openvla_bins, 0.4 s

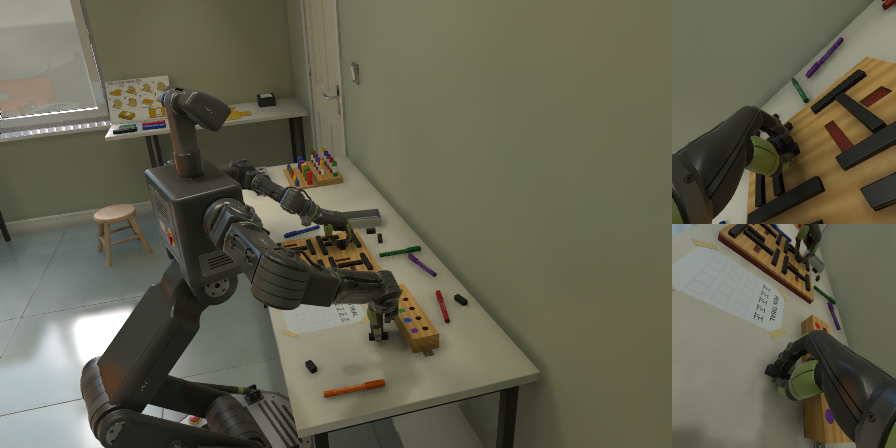R 103 268 1341, 8 89 44, 2 -44 90, 13, tips 15 31 125, 24 59 126, 7 60 126, -10 40 66, -21 39 60. L 21 62 1753, 27 82 50, -94 34 -5, 10, tips 15 -33 124, 24 -58 125, 6 -58 125, -10 -43 56, -22 -42 51. Base. Camera 832, -7 -90 -42

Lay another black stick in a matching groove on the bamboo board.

128 128 128 128 128 128 0 129 138 125 127 125 127 127 125 126 128 128 126 128 128 126 126 129 130 114 118 149 0 128 128 128 128 128 128 128 128 128 128 128 128 128 128 128 128 128 128
